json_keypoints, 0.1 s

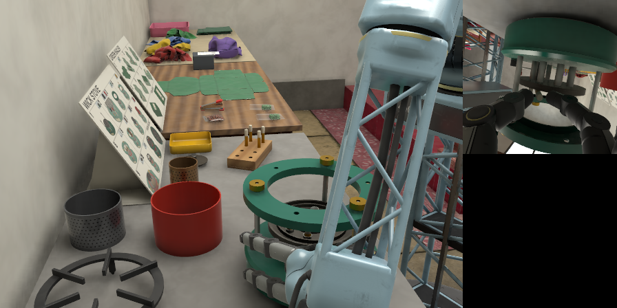R 542 118 117, -65 -71 -26, 76 -64 -12, 17, tips 0 -21 176, 30 125 157, 0 19 178, -30 125 157. Base. Camera 966 553 540, -46 -79 -39, -86 51 -3
{"arm": {"points": [619.8, 204.2, 148.9, 527.9, 130.5, 119.4, 556.2, 106.5, 115.1], "thumb": [0.0, -21.4, 175.8], "index": [30.3, 124.9, 156.6], "middle": [0.0, 19.1, 178.0], "ring": [-30.3, 124.6, 157.1]}, "base": [0.0, 0.0, 0.000]}

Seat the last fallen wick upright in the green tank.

{"arm": {"points": [617.6, 203.2, 148.5, 525.8, 129.4, 119.1, 554.0, 105.4, 114.7], "thumb": [0.0, -21.0, 175.3], "index": [30.3, 125.0, 156.5], "middle": [0.0, 19.2, 177.9], "ring": [-30.3, 123.7, 157.3]}}
